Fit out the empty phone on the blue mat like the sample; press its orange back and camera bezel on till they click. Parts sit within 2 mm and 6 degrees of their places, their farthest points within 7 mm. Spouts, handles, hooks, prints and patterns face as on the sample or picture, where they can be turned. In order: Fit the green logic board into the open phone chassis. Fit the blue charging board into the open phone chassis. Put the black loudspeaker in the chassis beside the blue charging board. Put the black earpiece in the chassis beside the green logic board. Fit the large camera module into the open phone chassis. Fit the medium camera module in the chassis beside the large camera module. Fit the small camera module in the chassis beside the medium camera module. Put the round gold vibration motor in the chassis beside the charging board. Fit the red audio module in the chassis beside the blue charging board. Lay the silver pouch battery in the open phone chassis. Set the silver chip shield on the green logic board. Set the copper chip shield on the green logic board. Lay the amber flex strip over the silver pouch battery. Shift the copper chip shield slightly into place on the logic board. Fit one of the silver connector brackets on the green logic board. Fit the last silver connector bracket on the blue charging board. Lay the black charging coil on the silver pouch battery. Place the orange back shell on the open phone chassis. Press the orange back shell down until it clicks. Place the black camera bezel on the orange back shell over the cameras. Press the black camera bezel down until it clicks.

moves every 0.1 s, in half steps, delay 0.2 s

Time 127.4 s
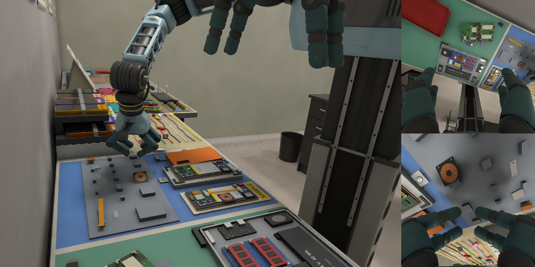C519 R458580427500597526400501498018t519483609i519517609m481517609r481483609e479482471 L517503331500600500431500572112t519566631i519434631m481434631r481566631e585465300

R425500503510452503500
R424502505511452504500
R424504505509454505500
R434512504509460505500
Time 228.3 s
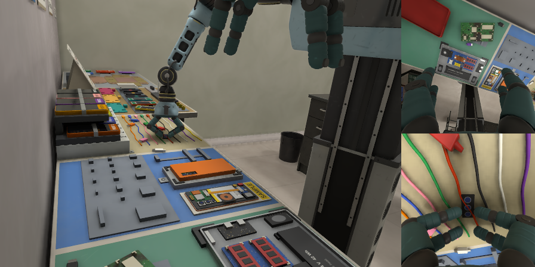C519 R474591489501599483600500507017t519484609i519516609m481516609r481484609e509469504 L517503331500600500431500572112t519566631i519434631m481434631r481566631e585465300

hold
hold
Rt500505500i500495500m500495500r500505500
hold
Rt500505500i500495500m500495500r500505500
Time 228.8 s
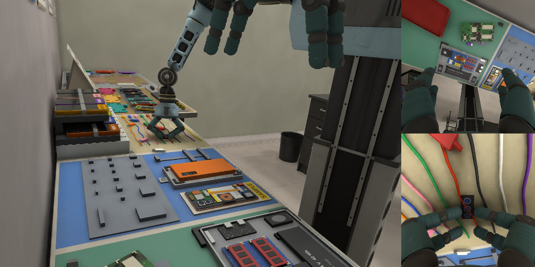C519 R474591489501599483600500507017t519484609i519516609m481516609r481484609e509469504 L517503331500600500431500572112t519566631i519434631m481434631r481566631e585465300

Rt500501499i500499499m500498499r500501499
Rt500502498i500496497m500497498r500503498
Rt500504497i500494495m500495496r500505496
Ri500494496r500504497
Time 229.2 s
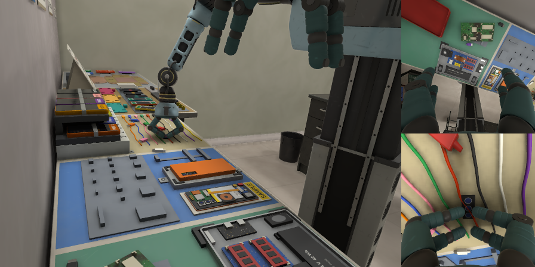C519 R475591489501599483600500507010t519488609i519513609m481511609r481489608e509469504 L517503331500600500431500572112t519566631i519434631m481434631r481566631e585465300

Ri500493496r500503498
Rr500501500
R504496493m500499500e490496497
R507496488e485492494
